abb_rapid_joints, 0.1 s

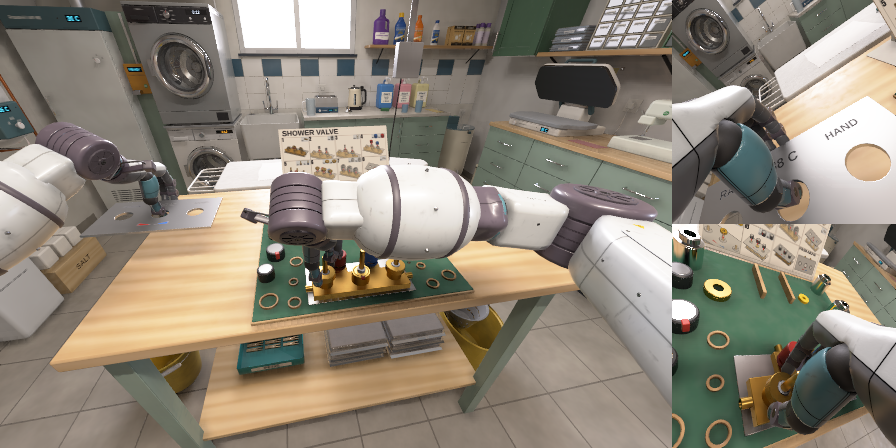R joints 114 34 -83 122 53 -113 115, 658 -62 78, 0 2 -100, 80 -59 -1, 26, tips 21 27 153, 22 90 155, 9 56 78. L joints 97 49 -50 89 49 -69 32, 924 346 142, 19 0 -98, -98 0 -19, 50, tips 22 -22 153, 30 -93 155, 5 -93 155. Torso joints 387. Base. Head -10 33. Camera 240 -14 477, 83 -14 -55, -17 -99 0
T_ROB_R: MoveAbsJ [113.6,34.4,-83.1,122.1,53.2,-113.1,115.4], vmax, fine, tool0;
T_ROB_R: g_MoveTo 26.0;
T_ROB_R: Set_thumb [20.9,26.5,153.1];
T_ROB_R: Set_index [22.4,89.7,154.9];
T_ROB_R: Set_middle [8.7,56.2,78.3];
T_ROB_L: MoveAbsJ [96.9,49.2,-50.0,89.4,48.9,-69.1,31.8], vmax, fine, tool0;
T_ROB_L: g_MoveTo 50.1;
T_ROB_L: Set_thumb [22.0,-22.4,153.2];
T_ROB_L: Set_index [30.0,-92.7,154.6];
T_ROB_L: Set_middle [5.3,-93.2,154.5];
Set_torso [387.0];
Set_base [0.0,0.0,0.0];
Set_head [-9.9,33.0];

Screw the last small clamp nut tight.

T_ROB_R: MoveAbsJ [114.6,39.2,-84.6,125.6,50.3,-101.7,100.1], vmax, fine, tool0;
T_ROB_R: g_MoveTo 26.9;
T_ROB_R: Set_thumb [21.5,25.8,153.1];
T_ROB_R: Set_index [22.4,90.7,154.9];
T_ROB_R: Set_middle [8.8,56.2,78.3];
T_ROB_L: MoveAbsJ [97.0,49.2,-50.0,89.4,49.1,-69.5,31.7], vmax, fine, tool0;
T_ROB_L: g_MoveTo 35.1;
T_ROB_L: Set_thumb [22.5,-37.2,151.1];
T_ROB_L: Set_index [29.8,-83.5,153.2];
T_ROB_L: Set_middle [5.3,-89.3,153.7];
Set_torso [388.5];
Set_base [0.1,-0.1,0.0];
Set_head [-9.9,33.2];
